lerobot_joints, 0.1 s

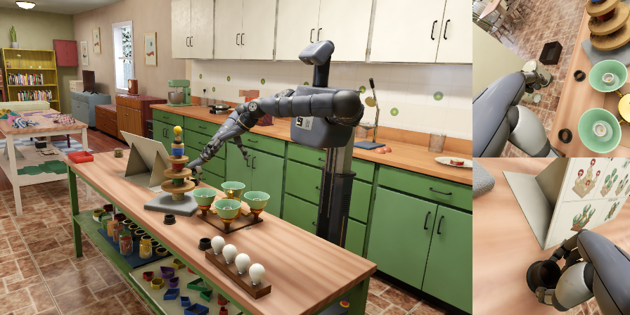R joints 53 67 -91 92 -154 49 -86, 510 -454 26, 0 0 -100, 83 -56 0, 24, tips 15 19 124, 15 73 125, 6 44 68, -10 40 61, -20 39 55. L joints 107 47 -108 104 83 -48 28, 573 142 317, 0 0 -100, -83 56 0, 96, tips 15 22 117, 21 -116 118, 4 -117 119, -12 -117 116, -28 -112 97. Torso joints 747. Base. Camera 1111 1329 663, -42 -87 -26, -90 43 3
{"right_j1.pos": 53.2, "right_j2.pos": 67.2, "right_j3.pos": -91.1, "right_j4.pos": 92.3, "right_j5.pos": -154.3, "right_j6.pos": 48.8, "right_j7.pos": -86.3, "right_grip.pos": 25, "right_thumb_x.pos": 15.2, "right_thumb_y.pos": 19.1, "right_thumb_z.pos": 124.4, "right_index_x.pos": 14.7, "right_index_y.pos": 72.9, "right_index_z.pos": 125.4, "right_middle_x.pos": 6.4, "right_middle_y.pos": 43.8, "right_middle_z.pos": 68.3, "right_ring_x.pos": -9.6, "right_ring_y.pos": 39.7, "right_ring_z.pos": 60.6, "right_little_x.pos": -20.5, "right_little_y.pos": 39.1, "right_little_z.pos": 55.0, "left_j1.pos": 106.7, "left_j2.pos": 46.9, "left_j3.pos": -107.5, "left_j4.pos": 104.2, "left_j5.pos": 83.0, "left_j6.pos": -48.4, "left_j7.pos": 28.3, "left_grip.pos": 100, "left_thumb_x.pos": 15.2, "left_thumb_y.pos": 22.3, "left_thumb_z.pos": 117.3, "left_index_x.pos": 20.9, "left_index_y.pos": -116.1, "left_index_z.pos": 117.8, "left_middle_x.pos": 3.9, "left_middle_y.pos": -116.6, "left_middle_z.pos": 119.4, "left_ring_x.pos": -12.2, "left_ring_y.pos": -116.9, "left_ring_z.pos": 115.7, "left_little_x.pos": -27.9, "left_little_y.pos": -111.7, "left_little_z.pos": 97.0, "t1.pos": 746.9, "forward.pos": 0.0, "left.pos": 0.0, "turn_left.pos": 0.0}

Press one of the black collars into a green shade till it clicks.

{"right_j1.pos": 54.0, "right_j2.pos": 68.2, "right_j3.pos": -90.8, "right_j4.pos": 94.9, "right_j5.pos": -153.8, "right_j6.pos": 50.3, "right_j7.pos": -87.0, "right_grip.pos": 10, "right_thumb_x.pos": 16.1, "right_thumb_y.pos": 33.8, "right_thumb_z.pos": 121.5, "right_index_x.pos": 16.9, "right_index_y.pos": 57.4, "right_index_z.pos": 122.5, "right_middle_x.pos": 6.4, "right_middle_y.pos": 43.8, "right_middle_z.pos": 65.7, "right_ring_x.pos": -9.6, "right_ring_y.pos": 39.8, "right_ring_z.pos": 58.8, "right_little_x.pos": -20.6, "right_little_y.pos": 39.1, "right_little_z.pos": 53.3, "left_j1.pos": 106.7, "left_j2.pos": 46.9, "left_j3.pos": -107.5, "left_j4.pos": 104.2, "left_j5.pos": 82.9, "left_j6.pos": -48.4, "left_j7.pos": 28.4, "left_grip.pos": 100, "left_thumb_x.pos": 15.9, "left_thumb_y.pos": 22.3, "left_thumb_z.pos": 116.9, "left_index_x.pos": 20.9, "left_index_y.pos": -116.5, "left_index_z.pos": 118.0, "left_middle_x.pos": 3.9, "left_middle_y.pos": -116.6, "left_middle_z.pos": 119.3, "left_ring_x.pos": -12.2, "left_ring_y.pos": -116.9, "left_ring_z.pos": 115.7, "left_little_x.pos": -28.4, "left_little_y.pos": -113.3, "left_little_z.pos": 95.2, "t1.pos": 747.0, "forward.pos": 0.0, "left.pos": 0.0, "turn_left.pos": 0.0}
